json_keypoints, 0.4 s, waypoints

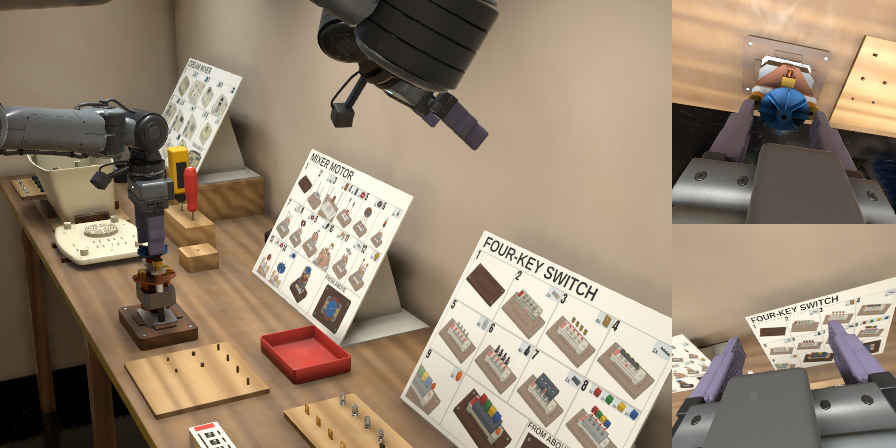R 471 -281 476, 74 -16 -65, -28 -95 -9, 94. L 367 349 176, 0 0 -100, -25 -97 0, 64. Base. Camera -417 -1061 720, 63 72 -31, 75 -66 0
{"right": {"points": [382.1, -262.2, 554.6, 487.2, -226.5, 481.6, 454.9, -335.3, 470.8]}, "left": {"points": [366.7, 349.0, 295.9, 356.4, 308.4, 175.9, 377.4, 389.6, 175.9]}, "base": [0.0, 0.0, 0.000]}

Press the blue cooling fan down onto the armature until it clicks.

{"right": {"points": [382.3, -262.4, 554.2, 487.4, -226.7, 481.2, 455.1, -335.5, 470.4]}, "left": {"points": [367.7, 348.4, 305.4, 362.2, 327.0, 185.4, 373.2, 369.5, 185.4]}, "base": [-0.1, -0.6, 0.001]}
